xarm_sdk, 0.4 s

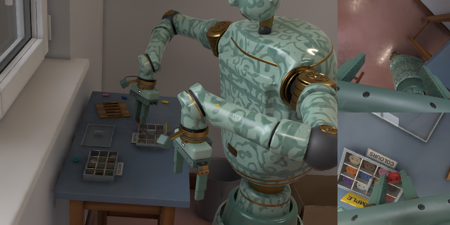R 351 -324 59, 14 4 -99, 27 -96 0, 27. L 455 279 190, -1 0 -100, 0 -100 0, 110. Base. Camera 963 1216 868, -39 -82 -42, -92 39 7
right.set_servo_cartesian([350.9, -324.5, 58.8, 180.0, -8.2, 15.4])
right.set_gripper_position(208)
left.set_servo_cartesian([454.9, 279.5, 190.2, 179.8, 0.4, -0.1])
left.set_gripper_position(850)
base.move(0.0, 0.0, 0.0)

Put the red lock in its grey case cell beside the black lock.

right.set_servo_cartesian([435.8, -244.7, 63.7, 180.0, -8.4, 3.4])
right.set_gripper_position(0)
left.set_servo_cartesian([455.0, 279.6, 190.0, 179.8, 0.4, -0.1])
base.move(0.1, 0.0, 0.0)
